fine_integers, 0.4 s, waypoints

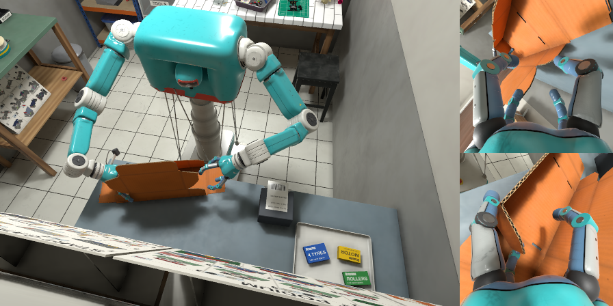R 548 -86 822, -25 72 -64, 93 36 5, 126, tips 0 -71 124, 40 0 123, 0 86 115, -39 0 122. L 488 211 894, 28 -73 -62, -23 58 -78, 70, tips 0 42 123, 41 0 123, 0 -42 123, -42 0 123. Base. Camera 903 414 1747, -52 -16 -84, -26 96 -2
54822,-8579,82196,-13099,-19702,-6705,12610,0,-7133,12397,3979,0,12335,0,8589,11502,-3903,0,12242,48833,21095,89388,-4996,26536,-12773,7020,0,4209,12273,4139,0,12270,0,-4151,12281,-4164,0,12301,0,0,0

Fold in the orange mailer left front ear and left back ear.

54797,-8606,81495,-13182,-19630,-6628,12610,200,-6549,12615,3946,0,12331,-250,8133,11768,-5893,0,12214,46977,20632,89147,-13469,25980,-13728,7050,0,4177,12227,4225,0,12273,0,-4184,12249,-4210,0,12288,-3,0,0
